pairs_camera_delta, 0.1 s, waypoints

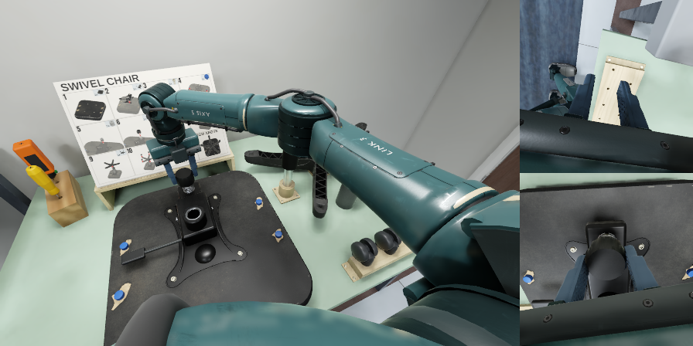R -205 6 586, 0 73 69, 84 -37 40, 47. L -501 383 218, 0 72 69, -38 -64 67, 30. Base. Head -22 44. Camera 588, 0 -72 -69

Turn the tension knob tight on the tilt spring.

R: position x=+1 y=-1 z=+1 rotation rx=+0.0 ry=+29.1 rz=+27.0 grip=-9 | L: position x=+1 y=+0 z=+0 rotation rx=-0.2 ry=+0.4 rz=+0.4 | base forward=+0 left=+0 turn_left=+0.0 | head pan=+0.1 tilt=+0.1
